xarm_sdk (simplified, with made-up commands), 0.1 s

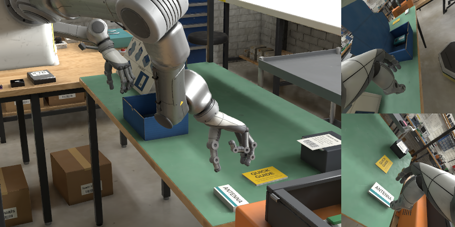R 486 -424 887, 1 -20 -98, 100 5 0, 66, tips 12 10 134, 26 92 136, 7 92 135, -11 44 71. L 426 374 864, 0 0 -100, -49 87 0, 49, tips 13 -18 134, 25 -83 135, 7 -83 135, -11 -84 131. Base. Camera -109 -1514 1477, 35 87 -35, 93 -37 -2
right.set_servo_cartesian([485.5, -424.4, 886.7, 179.9, 11.5, 93.0])
right.set_gripper_position(544)
right.move_thumb(11.9, 9.5, 133.9)
right.move_index(25.9, 92.0, 135.5)
right.move_middle(6.5, 92.2, 135.4)
right.move_ring(-10.9, 43.8, 71.2)
left.set_servo_cartesian([425.5, 373.5, 864.2, -180.0, 0.1, -150.5])
left.set_gripper_position(401)
left.move_thumb(13.2, -18.0, 134.2)
left.move_index(25.3, -83.0, 135.2)
left.move_middle(6.5, -83.2, 135.5)
left.move_ring(-11.4, -83.9, 131.1)
base.move(0.0, 0.0, 0.0)

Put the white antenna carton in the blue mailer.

right.set_servo_cartesian([486.1, -425.0, 856.2, 180.1, 12.3, 91.5])
right.move_thumb(11.7, 9.8, 133.9)
right.move_index(25.9, 92.5, 135.6)
right.move_middle(6.5, 92.0, 135.4)
right.move_ring(-10.9, 43.7, 71.2)
left.set_servo_cartesian([425.4, 373.7, 864.2, -180.0, 0.0, -150.5])
left.set_gripper_position(403)
left.move_thumb(13.7, -17.7, 134.2)
left.move_index(25.3, -83.1, 135.2)
left.move_middle(6.5, -83.3, 135.5)
base.move(0.0, 0.1, 0.0)
